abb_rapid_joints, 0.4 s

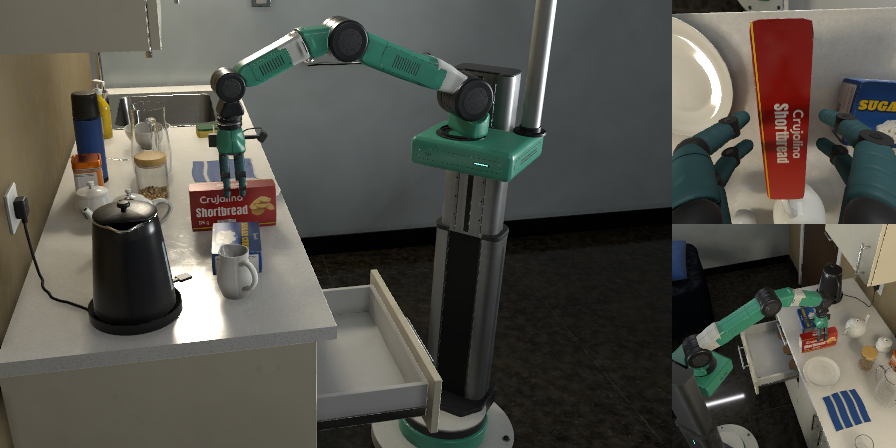R joints 37 59 56 0 65 -82, 572 -387 1019, 0 0 -100, 71 71 0, 75, tips 18 -45 147, 18 46 147, -18 46 147, -18 -45 147. Torso joints 909. Camera 1835 705 1654, -77 -48 -41, -53 85 1
MoveAbsJ [37.1,59.3,55.8,0.0,65.0,-82.3], vmax, fine, tool0;
g_MoveTo 74.8;
Set_thumb [18.4,-44.7,146.9];
Set_index [18.4,46.1,146.8];
Set_middle [-18.4,46.1,146.8];
Set_ring [-18.4,-45.3,146.8];
Set_torso [908.7];

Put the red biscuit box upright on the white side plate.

MoveAbsJ [37.2,61.1,57.2,0.1,61.6,-82.3], vmax, fine, tool0;
g_MoveTo 64.0;
Set_thumb [18.4,-40.7,146.9];
Set_index [18.4,38.2,146.8];
Set_middle [-18.4,38.3,146.8];
Set_ring [-18.4,-37.7,146.8];
